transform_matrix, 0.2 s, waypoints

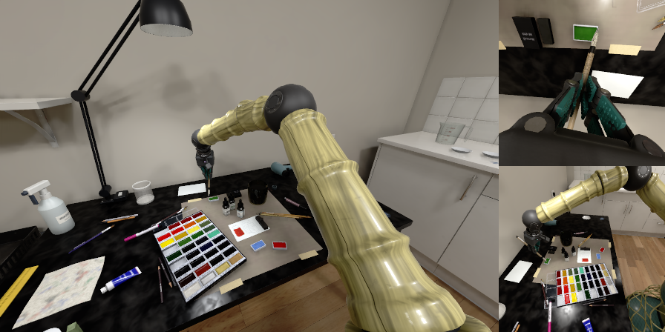R 1005 -93 127, 34 -8 -94, 22 98 -1, 10. Base. Camera 138 -30 561, 86 -29 -42, -32 -95 0
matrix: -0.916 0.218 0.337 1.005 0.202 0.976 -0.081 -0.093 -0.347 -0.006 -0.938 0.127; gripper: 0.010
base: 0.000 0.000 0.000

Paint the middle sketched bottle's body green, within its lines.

matrix: -0.917 0.212 0.339 1.006 0.197 0.977 -0.078 -0.092 -0.348 -0.005 -0.938 0.126; gripper: 0.000
